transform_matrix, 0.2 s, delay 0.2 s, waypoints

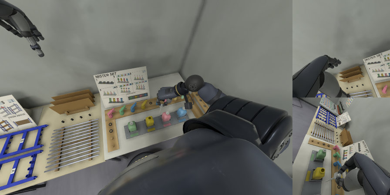R 322 -272 308, 4 3 -100, 66 75 5, 0, tips 15 35 124, 16 57 126, 6 45 63, -10 43 56, -22 42 51. L 601 95 637, 0 0 -100, -100 0 0, 96, tips 15 12 123, 21 -106 124, 4 -106 125, -13 -107 122, -28 -104 102. Base. Head -31 56. Camera 110 -37 830, 48 -29 -83, -52 -85 0
right matrix: -0.747 0.664 0.038 0.322 0.665 0.746 0.033 -0.272 -0.006 0.050 -0.999 0.308; gripper: 0.000; thumb: 0.015 0.035 0.124; index: 0.016 0.057 0.126; middle: 0.006 0.045 0.063; ring: -0.010 0.043 0.056; little: -0.022 0.042 0.051
left matrix: 0.001 -1.000 0.001 0.601 -1.000 -0.001 0.001 0.095 -0.001 -0.001 -1.000 0.637; gripper: 0.096; thumb: 0.015 0.012 0.123; index: 0.021 -0.106 0.124; middle: 0.004 -0.106 0.125; ring: -0.013 -0.107 0.122; little: -0.028 -0.104 0.102
base: 0.000 0.000 0.000
head: -0.547 0.980

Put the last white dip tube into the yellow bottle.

right matrix: -0.865 0.502 0.033 0.343 0.503 0.864 0.041 -0.211 -0.008 0.052 -0.999 0.281; thumb: 0.016 0.047 0.120; index: 0.018 0.045 0.121; middle: 0.006 0.044 0.064; little: -0.021 0.041 0.052
left matrix: 0.001 -1.000 0.000 0.602 -1.000 -0.001 0.000 0.095 0.000 0.000 -1.000 0.636
